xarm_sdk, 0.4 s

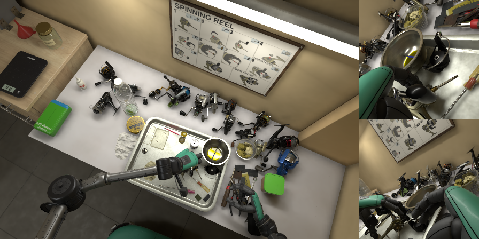R 523 -251 82, -1 97 -25, 98 6 19, 30, tips 15 25 125, 24 69 125, 7 69 125, -10 40 66, -22 39 60. L 578 -58 34, 0 1 -100, -79 62 1, 84, tips 15 4 125, 24 -92 126, 6 -99 126, -10 -43 56, -22 -42 51. Base. Camera 399 -78 1039, 34 12 -93, 35 -94 0
right.set_servo_cartesian([523.5, -251.0, 81.7, 142.8, -71.4, 129.5])
right.set_gripper_position(263)
right.move_thumb(14.8, 24.7, 124.7)
right.move_index(24.1, 69.4, 125.1)
right.move_middle(6.9, 69.3, 124.7)
right.move_ring(-10.0, 40.0, 66.0)
right.move_little(-21.6, 39.3, 59.6)
left.set_servo_cartesian([578.3, -57.8, 34.2, 179.4, 0.6, -128.0])
left.set_gripper_position(747)
left.move_thumb(15.2, 4.0, 125.3)
left.move_index(23.9, -92.4, 125.9)
left.move_middle(5.9, -98.5, 125.9)
left.move_ring(-10.2, -42.7, 55.9)
left.move_little(-22.1, -42.0, 50.7)
base.move(0.0, 0.0, 0.0)

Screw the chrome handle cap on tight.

right.set_servo_cartesian([523.6, -250.8, 81.6, 142.8, -71.4, 129.5])
right.set_gripper_position(266)
right.move_thumb(14.6, 24.7, 124.7)
right.move_index(24.6, 69.6, 125.1)
right.move_middle(7.4, 69.1, 124.7)
right.move_ring(-10.0, 40.0, 65.9)
right.move_little(-21.5, 39.1, 59.7)
left.set_servo_cartesian([582.0, -52.0, 34.7, 179.4, 0.7, -146.1])
left.set_gripper_position(614)
left.move_thumb(15.4, -29.1, 126.3)
left.move_index(22.7, -73.6, 125.9)
left.move_middle(6.0, -80.9, 125.4)
left.move_ring(-10.6, -42.2, 55.7)
left.move_little(-21.7, -42.0, 50.6)
